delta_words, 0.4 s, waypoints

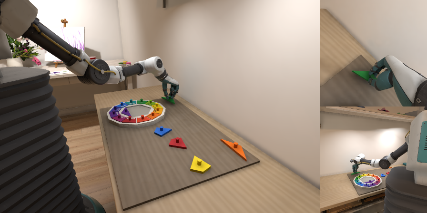R 43 363 985, 0 100 0, 83 0 56, 6, tips 15 34 125, 24 55 126, 7 55 125, -10 40 65, -22 39 59. Base. Camera 407, -1 39 92, 100 3 0

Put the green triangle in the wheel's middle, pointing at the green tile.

R left 50 up 35 near 28 ccw 15 close 6t500503500i500498500m500500500r500500499l501500499 B500500500
